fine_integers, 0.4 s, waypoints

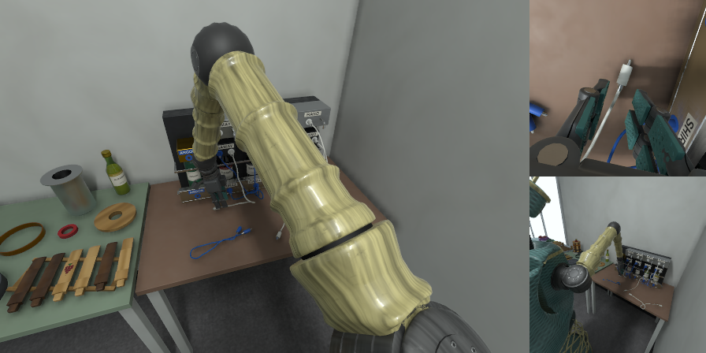R 804 -429 59, -5 -17 -98, 77 -63 7, 34. Base. Head -42 37. Camera 115 -58 761, 59 -54 -60, -67 -74 0
80361,-42867,5876,27209,12760,-1725,3387,0,0,0,-7344,6458

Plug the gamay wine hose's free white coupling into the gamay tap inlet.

80396,-42533,2298,28259,12321,-1722,2587,-2,0,2,-7317,6459
